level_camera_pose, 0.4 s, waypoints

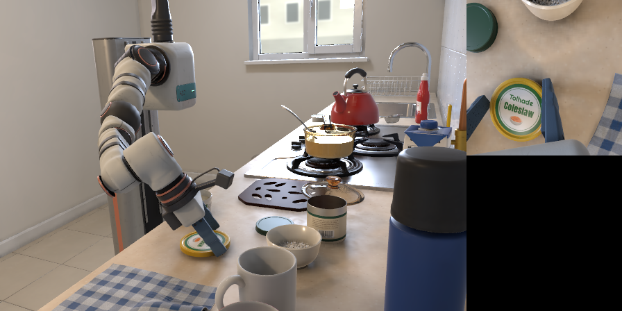R -43 349 663, 50 86 7, 15 0 -99, 95. Camera 370, -1 26 97, 100 4 0
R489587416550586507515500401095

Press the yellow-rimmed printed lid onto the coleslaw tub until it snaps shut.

R487570432544587523547500412089
